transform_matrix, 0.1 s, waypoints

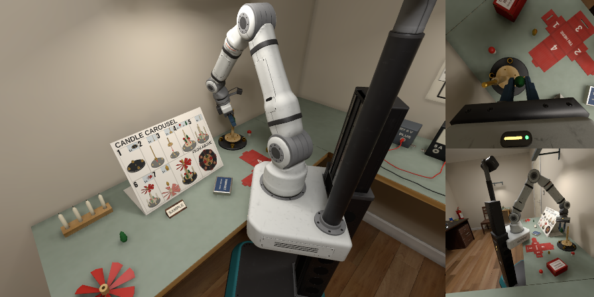R 299 -377 154, -35 -13 -93, -33 94 0, 22. Base. Camera 156 649 725, 15 -80 -58, -98 -18 -1
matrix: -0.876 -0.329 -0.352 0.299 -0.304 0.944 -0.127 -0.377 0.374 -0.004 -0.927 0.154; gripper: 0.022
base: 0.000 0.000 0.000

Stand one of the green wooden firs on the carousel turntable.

matrix: -0.838 -0.431 -0.334 0.334 -0.399 0.902 -0.163 -0.389 0.371 -0.004 -0.928 0.120; gripper: 0.000
base: 0.001 0.000 0.000
